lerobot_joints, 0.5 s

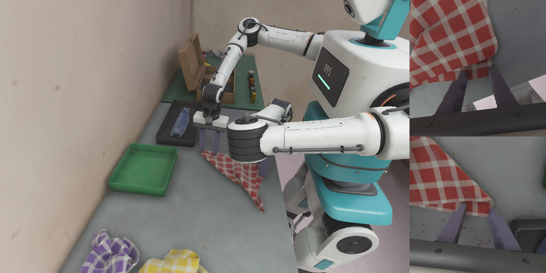R joints 97 24 -126 95 94 -57 -12, 452 -126 14, 0 0 -100, 99 -17 0, 46. L joints 77 -1 -108 113 -110 80 101, 232 -50 15, 0 0 -100, -28 -96 0, 44. Torso joints 388. Base. Camera 409 623 624, 7 -81 -58, -99 -11 4
{"right_j1.pos": 97.0, "right_j2.pos": 23.8, "right_j3.pos": -125.8, "right_j4.pos": 95.3, "right_j5.pos": 94.0, "right_j6.pos": -56.8, "right_j7.pos": -12.0, "right_grip.pos": 36, "left_j1.pos": 76.6, "left_j2.pos": -0.5, "left_j3.pos": -107.8, "left_j4.pos": 112.9, "left_j5.pos": -109.6, "left_j6.pos": 79.6, "left_j7.pos": 101.4, "left_grip.pos": 34, "t1.pos": 387.9, "forward.pos": 0.0, "left.pos": 0.0, "turn_left.pos": 0.0}

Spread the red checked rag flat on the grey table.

{"right_j1.pos": 96.6, "right_j2.pos": 23.7, "right_j3.pos": -125.8, "right_j4.pos": 94.9, "right_j5.pos": 93.9, "right_j6.pos": -56.7, "right_j7.pos": -12.2, "right_grip.pos": 32, "left_j1.pos": 76.4, "left_j2.pos": -0.4, "left_j3.pos": -108.2, "left_j4.pos": 112.7, "left_j5.pos": -110.0, "left_j6.pos": 79.2, "left_j7.pos": 101.2, "left_grip.pos": 30, "t1.pos": 387.6, "forward.pos": 0.0, "left.pos": 0.0, "turn_left.pos": 0.0}
